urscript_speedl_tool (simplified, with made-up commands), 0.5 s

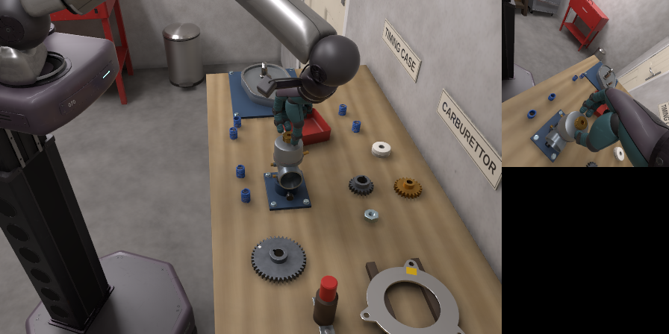R 69 527 724, 0 100 -1, -35 0 94, 33, tips 15 23 124, 24 71 125, 6 71 125, -10 40 66, -21 39 60. Base. Camera 687, -1 65 76, 100 2 0

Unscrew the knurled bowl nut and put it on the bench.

speedl(in_tool([-0.002, 0.000, 0.002, 0.00, 0.01, 2.23]), a=5)
rq_move(167)
set_thumb([0.000, 0.000, 0.000])
set_index([0.000, 0.000, 0.000])
set_middle([0.000, 0.000, 0.000])
set_ring([0.000, 0.000, 0.000])
set_little([0.000, 0.000, 0.000])
set_base([0.000, 0.000, 0.000])
